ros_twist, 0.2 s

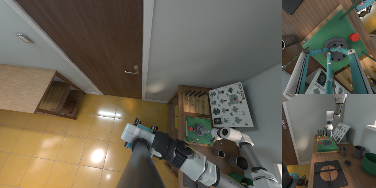R 265 -535 113, 0 1 -100, 81 58 0, 4, tips 0 -7 199, 8 5 199, -8 5 199. Base. Camera 30 9 1137, 34 15 -93, 39 -92 -1

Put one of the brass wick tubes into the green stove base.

twist: {linear: {x: 0.000, y: 0.000, z: 0.000}, angular: {x: 0.00, y: 0.00, z: 0.00}}
gripper: {position: 0.000}
thumb: {thumb_x: 0.000, thumb_y: -0.008, thumb_z: 0.003}
index: {index_x: 0.014, index_y: 0.004, index_z: 0.005}
middle: {middle_x: -0.014, middle_y: 0.004, middle_z: 0.008}
cmd_vel: {linear: {x: 0.000, y: 0.000}, angular: {z: 0.00}}
